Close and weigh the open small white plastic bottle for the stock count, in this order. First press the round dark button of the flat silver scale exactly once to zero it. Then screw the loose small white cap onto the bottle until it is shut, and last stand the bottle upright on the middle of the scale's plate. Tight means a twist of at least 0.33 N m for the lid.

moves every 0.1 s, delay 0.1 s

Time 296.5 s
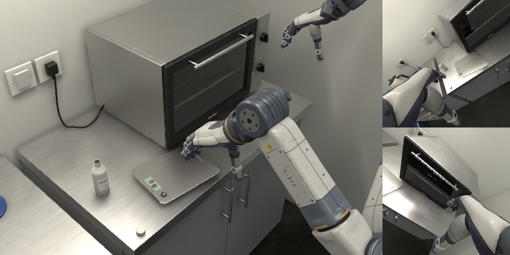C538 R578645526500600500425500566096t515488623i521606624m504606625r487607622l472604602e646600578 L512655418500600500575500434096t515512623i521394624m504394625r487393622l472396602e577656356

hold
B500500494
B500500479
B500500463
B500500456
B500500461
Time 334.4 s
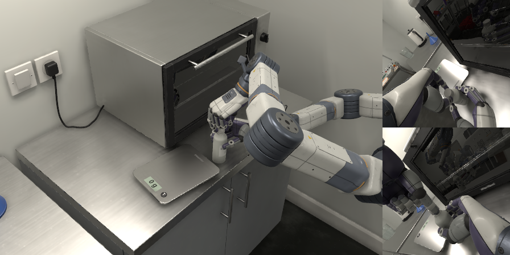C538 R520708498426520435433494574033t515522624i522570626m504570625r488569621l472566609e637715559 L520695498500600500596500529007t515469623i515438624m506455563r490457556l478458551e542640422

hold
L500503500
L500503501
L502501501
L502501500
L502501500
L501500499
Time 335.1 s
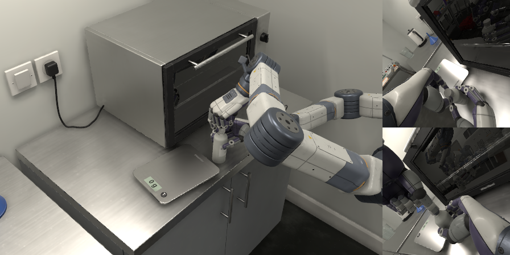C538 R520708498426520435433494574033t515522624i522570626m505570625r488569621l472566609e637715559 L521695498500600500596500529007t515469623i515438624m506455563r490457556l478458551e542640422

L500500499
L500501500
L500502500
hold
L500502500
L501503500
L501502499
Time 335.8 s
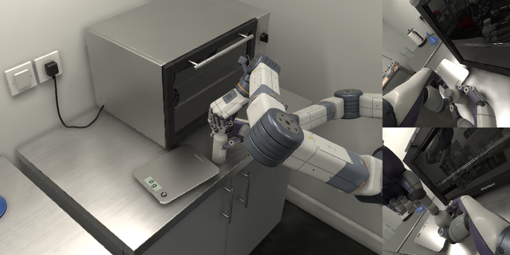C538 R520708498426520435433493574033t515522624i522569626m505570625r488569621l472566609e637715559 L521695497500600501596500529007t515469623i515438624m506455563r490457556l478458551e542640421

L501500499
L499501500
L499502500
L500503500
hold
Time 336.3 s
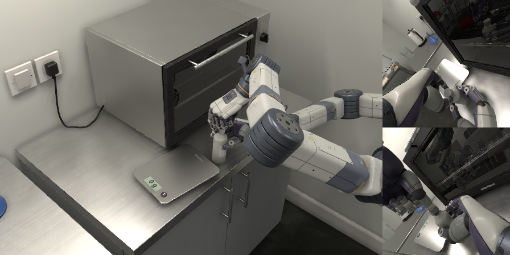C538 R520708498426520435433494574033t515522624i522569626m505570625r488569621l472566609e637715559 L521695497500600501596500529007t516469623i515438624m506455563r490457556l478458551e542640421

L500503500
L500502499
L499501498
L500502500
hold
hold
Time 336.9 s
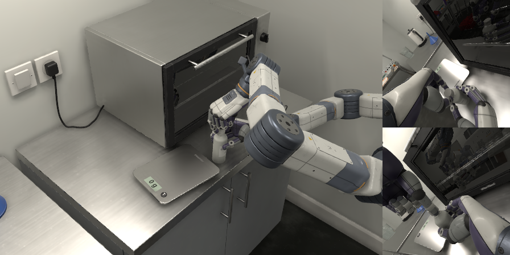C538 R520708498426520435433493574033t515522624i522569626m505570625r488569621l472566609e637715559 L521695497500600501596500529007t516469623i515438624m506455563r490457556l478458551e542640421

L500503500
hold
L500502499
L499501499
hold
Rt504543482i498474490r501492498
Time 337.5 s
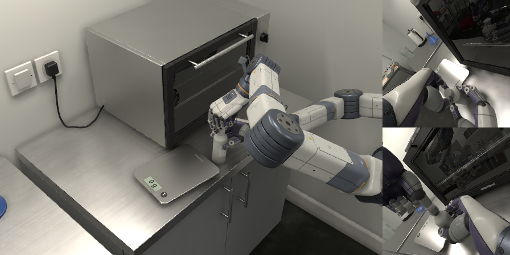C538 R520708498426520435433493574033t515522624i522569626m505570625r488569621l472566609e637715559 L521695497500600501596500529007t516469624i515438624m506455563r490457556l478458551e542640421

hold
L500502500
L500503500
L499502499
L499501499
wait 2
L500502500
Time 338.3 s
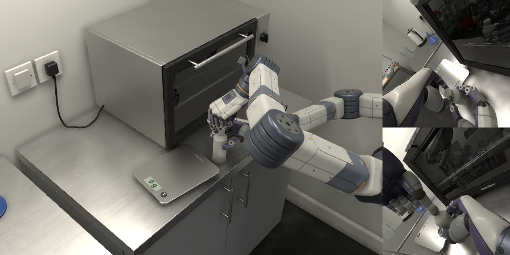C538 R520708498426520435433493574033t515522624i520569625m505570625r488569621l472566609e637715559 L520695497500600501596500529007t516469624i515438624m506455563r490457556l478458551e542640421

L500503500
hold
L498502499
L498501500
hold
L500502500
hold
L500503499
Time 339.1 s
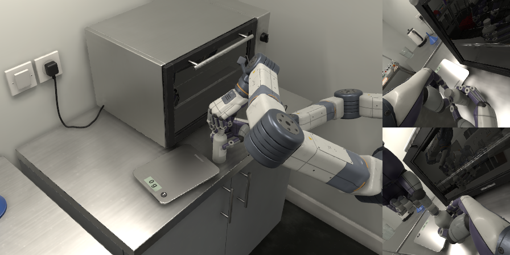C538 R520708498426520435433493574033t515522624i520569625m505570625r488569621l472566609e637715559 L520695497500600501596500529007t516469624i515438624m506455563r490457556l478458551e542640421

L499503500t502470487
L497502500
L499501500
hold
L500502500
hold
L500503500
L499503500
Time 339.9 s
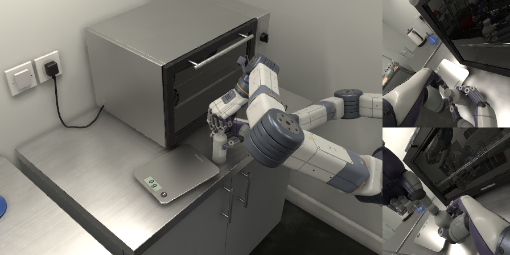C538 R520708498426520435433493574033t515522624i519569625m505570625r488569621l472566609e637715559 L520695497500600501596500529007t515469623i515438624m506455563r490457556l478458551e542640421

L498501501
hold
L500502500
hold
L500503499
hold
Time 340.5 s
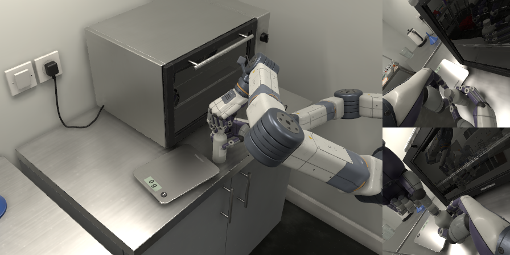C538 R520708498426520435433493574033t515522624i519569625m505570625r488569621l472566609e637715559 L520695497500600501596500529007t514469623i515438624m506455563r490457556l478458551e542640421

L498501500
L499500501
L500501501
Lt505470487
L500502500
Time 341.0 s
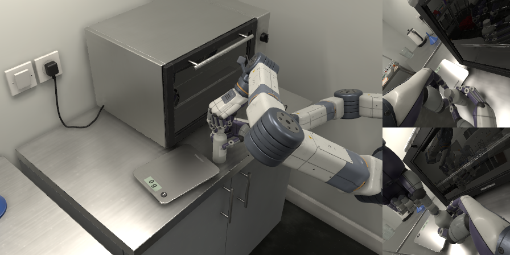C538 R520708498426520435433493574033t515522624i519570625m505570625r488568621l472566609e637715559 L520695497500600501596500529007t514469623i515438624m506455563r490457556l478458551e542640421

L500503500
L499503500
L499502501
L499501502
hold
L500500501
L501500500
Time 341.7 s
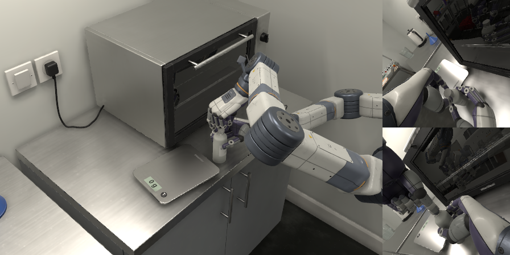C538 R520708498426520435433494574033t516522624i519570625m504570625r488568621l472566609e637715559 L520695498500600500596500529007t515469623i515438624m506455563r490457556l478458551e542640422

L501500501
L502499500
hold
L500501501
L499502501
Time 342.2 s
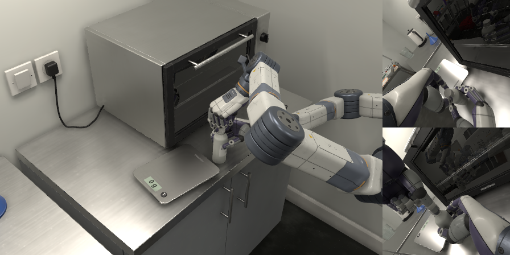C538 R520708498426520435433494574033t516522624i519569625m505570625r488568621l472566609e637715559 L521694498500600500596500529007t515469623i515438624m506455563r490457556l478458551e542640422

L499502501
Rt501543482m500488496r500493498 L499503500
L500504500
hold
L501502499
hold
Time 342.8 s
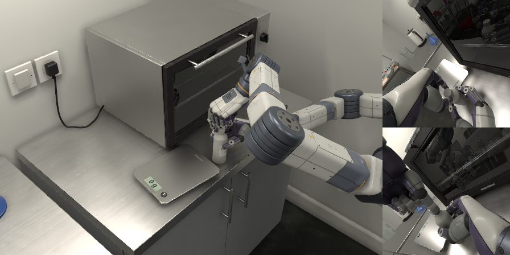C538 R520708498426520435433494574033t515522624i519570625m504570625r487568621l472566609e637715559 L521695498500600501596500529007t515469623i515438624m506455563r490457556l478458551e542640422

L500502500
hold
L499503500
hold
L500503499
L502502499
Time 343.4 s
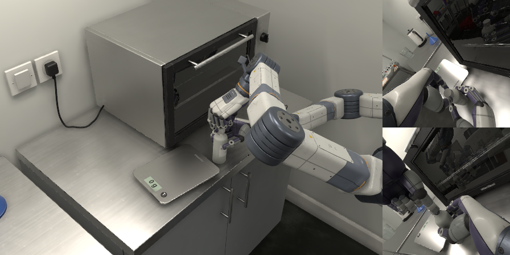C538 R520708498426520435433493574033t515522624i519570625m504570625r487568621l472566609e637715559 L521695498500600501596500529007t515469623i515438624m506455563r490457556l478458551e542640422

L502501498
hold
L500500499
hold
L500502500
L500503500
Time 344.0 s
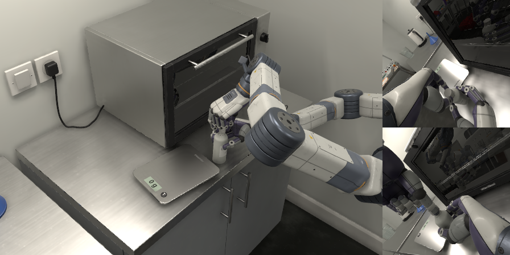C538 R520708497427520435433493574033t515522624i519569625m504570625r487568621l472566609e637715559 L521695497500600501596500529007t515469623i515438624m506455563r490457556l478458551e542640421

L500503500
L499504500
L500504499
L501502498
L499502499
L498502500
L498503500
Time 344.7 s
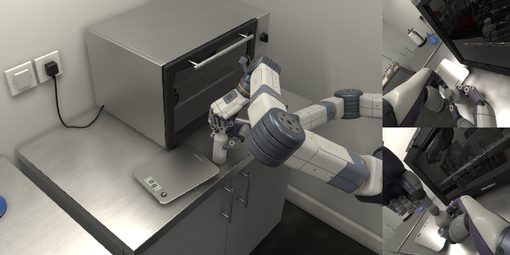C538 R520708497426520435433493574033t514522624i519569625m504570625r487568621l472566609e637715559 L521695497500600501596500529007t515469623i515438624m506455563r490457556l478458551e542640421

hold
L500504500
L500503499
L499502498
L499502497
hold
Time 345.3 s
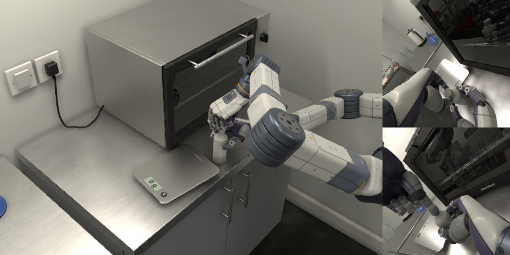C538 R520708498426520435433493574033t514522624i519569625m504570625r487568621l472566609e637715559 L521695497500600501596500529007t515469623i515438624m506455563r490457556l478458551e542640421

hold
hold
L499502499499511500500
L499502499499523500500
L498502498500536500500
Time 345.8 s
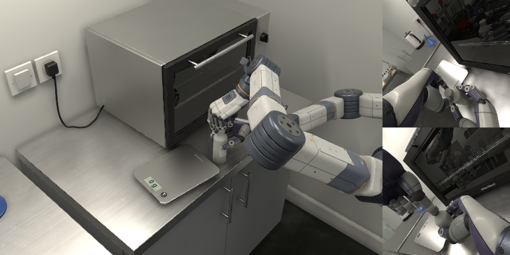C538 R520708498426520435433493574033t514522624i519569625m504570625r487568621l472566609e637714559 L520695497500600500598500519007t517469624i515438624m506455563r490457556l478458551e542641419

L498502498500545500500
L498502498500551500500t502469486e495540456
L498502499500552500500
L498502499500551501500
L498502500501552501500t500469486i506531485
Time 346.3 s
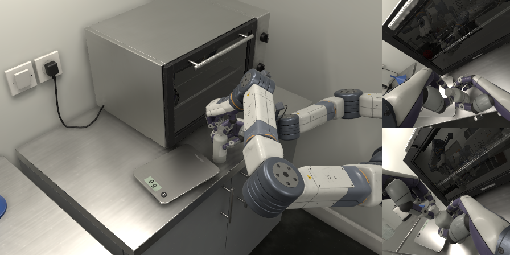C538 R520708498426520435433493574033t514522624i519569625m504570625r487568621l472566609e637714559 L520695496500600500581500441007t518468623i515438624m506455563r490457556l478458551e540655400

L498502500501552500500
L498502500500552500500e497518495
L498502500500552500500
L498502500500551500500
L499502500501542500500
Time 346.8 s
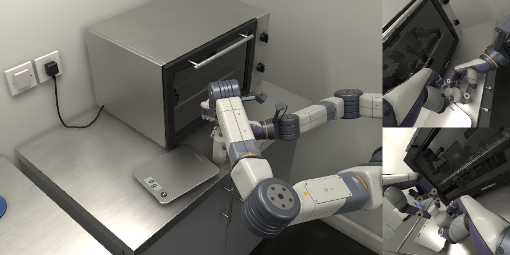C538 R520708497426520435433493574033t514521624i519569625m504570625r487568621l472566609e637714559 L519695497499600500503500400006t518468623i515437624m506455563r490457556l478458551e539665395

L499502500501532500500t499470487i506531485
L499502500500519500500
hold
Lt500471488i506530486
hold
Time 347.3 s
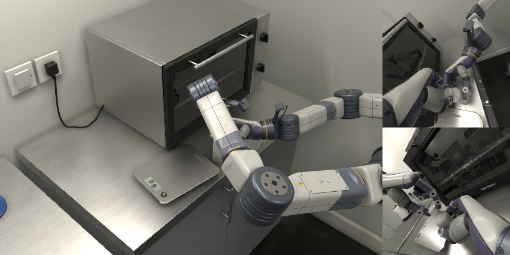C538 R520708497426520435433493574033t514521624i519569625m504570625r487568621l472566609e637714558 L519695497499600501464501407007t516468623i515437624m506455563r490457556l478458551e537663401

hold
L500500500500500500500
hold
hold
hold
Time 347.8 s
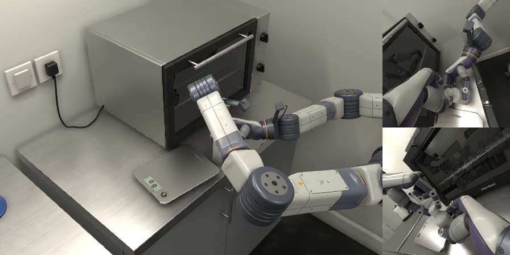C538 R520708497426520435433493574033t514521624i519569625m504570625r487568621l472566609e637714559 L519695497499600502465501407007t516468623i515437624m506455563r490457556l478458551e537663401

L500500500
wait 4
Lt500485495i503516495
Lt501500500i500501500
Lt500502500i500498500
Lt500504500i500497500
